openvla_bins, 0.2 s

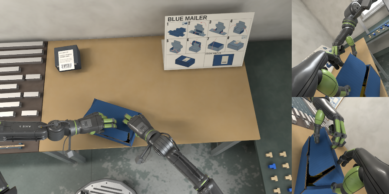R -63 130 1177, -26 7 96, -64 -76 -12, 51, tips 15 13 124, 24 78 125, 6 80 125, -10 41 66, -22 39 59. L -165 133 1156, 48 17 86, -83 41 39, 53, tips 17 -13 124, 23 -81 125, 7 -80 125, -10 -40 66, -22 -39 59. Base. Camera 1290, 0 -35 -94

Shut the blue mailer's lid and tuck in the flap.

128 130 128 128 128 128 138 128 128 128 127 130 128 128 128 128 128 128 128 128 128 128 130 127 134 128 128 128 139 128 128 128 128 128 128 128 128 128 128 128 128 128 128 128 128 128 128
